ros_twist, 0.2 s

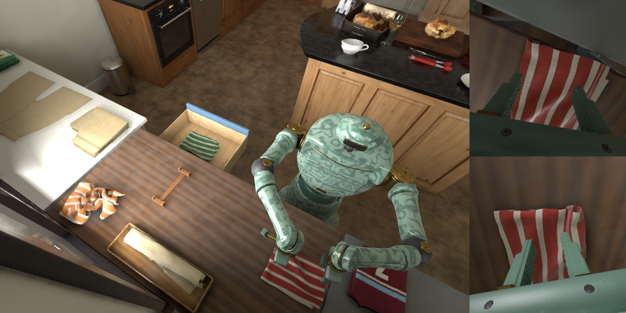R 651 -69 895, 1 0 -100, -99 -16 -1, 34. L 613 109 893, 2 0 -100, 99 16 2, 66. Base. Camera 964 -117 1920, -51 -28 -81, -50 87 2

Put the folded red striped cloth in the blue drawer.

right_twist: {linear: {x: 0.000, y: 0.000, z: 0.000}, angular: {x: 0.00, y: 0.00, z: 0.00}}
right_gripper: {position: 0.034}
left_twist: {linear: {x: -0.030, y: 0.003, z: 0.004}, angular: {x: 0.01, y: 0.00, z: 0.00}}
left_gripper: {position: 0.066}
cmd_vel: {linear: {x: 0.000, y: 0.000}, angular: {z: 0.00}}
